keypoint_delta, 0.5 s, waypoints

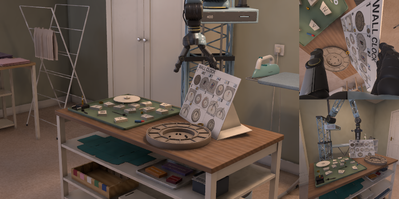R 226 419 2171, 4 100 0, 99 -4 11, 152, tips 0 -93 176, 30 96 176, 0 101 173, -30 104 171. Base. Camera 708, 0 26 97, 100 0 0

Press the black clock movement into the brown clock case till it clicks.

R502508496490493504492506497t500501500i500494502m500489505r500475510 B505500491
